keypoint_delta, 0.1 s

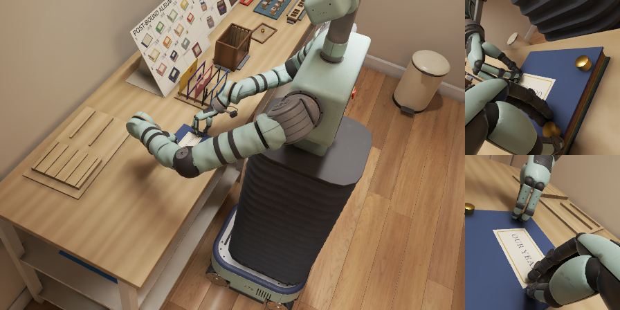R 27 1284 1167, -6 94 -34, -99 -10 -8, 3, tips 13 32 105, 20 47 106, 6 47 106. L -87 1284 1065, 0 100 -2, -80 -1 -60, 22, tips 12 -22 105, 20 -57 105, 6 -56 105. Base. Camera 1322, 9 76 64, 99 -11 0

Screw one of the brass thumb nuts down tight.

R499510500510501501498501500t500500500i500499500m500511505 L500500499516500501481500505t500495500i500504500m500505500 B500500500
